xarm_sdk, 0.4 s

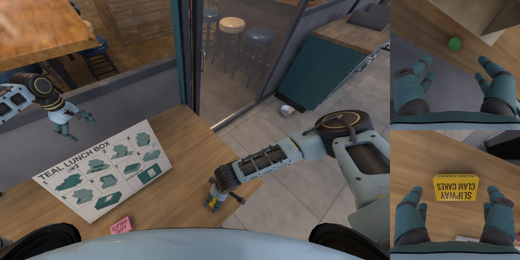R 259 -98 862, 0 0 -100, -82 57 0, 112, tips 19 -66 131, 19 66 131, -19 67 131, -19 -66 131. L 479 483 1037, -1 0 -100, -93 37 1, 82, tips 19 49 131, 19 -49 132, -19 -49 131, -19 49 131. Base. Head 0 54. Camera 127 1 1522, 58 0 -81, 0 -100 0
right.set_servo_cartesian([258.7, -98.1, 862.1, -179.8, 0.0, -124.9])
right.set_gripper_position(850)
right.move_thumb(18.5, -65.7, 130.7)
right.move_index(18.6, 66.4, 131.2)
right.move_middle(-18.6, 66.6, 130.9)
right.move_ring(-18.6, -66.2, 131.0)
left.set_servo_cartesian([478.7, 483.4, 1037.1, 179.7, -0.2, -111.9])
left.set_gripper_position(622)
left.move_thumb(18.7, 49.1, 131.3)
left.move_index(18.6, -48.9, 131.5)
left.move_middle(-18.6, -49.2, 131.3)
left.move_ring(-18.6, 49.1, 131.2)
base.move(0.0, 0.0, 0.0)
head.move(0.0, 54.3)

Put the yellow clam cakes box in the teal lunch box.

right.set_servo_cartesian([256.1, -98.6, 817.9, -179.6, 0.2, -125.2])
right.move_index(18.6, 66.3, 131.2)
right.move_middle(-18.6, 66.5, 131.0)
right.move_ring(-18.6, -66.1, 131.0)
left.set_servo_cartesian([479.8, 482.3, 939.5, 180.2, 0.0, -112.2])
left.set_gripper_position(623)
left.move_thumb(18.7, 49.3, 131.2)
left.move_index(18.6, -49.2, 131.5)
left.move_middle(-18.6, -49.0, 131.5)
left.move_ring(-18.6, 48.9, 131.4)
